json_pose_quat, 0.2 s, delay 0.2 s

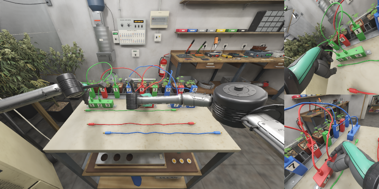R 638 -4 64, 67 24 -71, 34 -94 0, 5, tips 15 31 124, 16 57 125, 6 45 63, -11 43 55, -22 42 51. L 551 298 128, 17 18 -97, -90 -38 -23, 12, tips 15 -27 124, 15 -66 125, 7 -44 74, -10 -40 66, -22 -39 60. Base. Head 0 28. Camera 148 0 451, 81 0 -58, 0 -100 0
{"right": {"position": [0.638, -0.004, 0.064], "rotation": [0.067, -0.910, -0.159, -0.377], "gripper": 0.005, "thumb": [0.015, 0.031, 0.124], "index": [0.016, 0.057, 0.125], "middle": [0.006, 0.045, 0.063], "ring": [-0.011, 0.043, 0.055], "little": [-0.022, 0.042, 0.051]}, "left": {"position": [0.551, 0.298, 0.128], "rotation": [0.124, -0.831, 0.543, -0.020], "gripper": 0.012, "thumb": [0.015, -0.027, 0.124], "index": [0.015, -0.066, 0.125], "middle": [0.007, -0.044, 0.074], "ring": [-0.010, -0.040, 0.066], "little": [-0.022, -0.039, 0.060]}, "base": [0.000, 0.000, 0.000], "head": [-0.001, 0.492]}

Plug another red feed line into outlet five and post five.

{"right": {"position": [0.632, -0.006, 0.071], "gripper": 0.011, "thumb": [0.015, 0.026, 0.124], "index": [0.015, 0.065, 0.125], "middle": [0.006, 0.043, 0.066], "ring": [-0.011, 0.041, 0.060], "little": [-0.021, 0.041, 0.054]}, "left": {"position": [0.554, 0.302, 0.120], "rotation": [0.152, -0.788, 0.596, 0.009], "thumb": [0.014, -0.027, 0.124], "little": [-0.021, -0.039, 0.060]}}
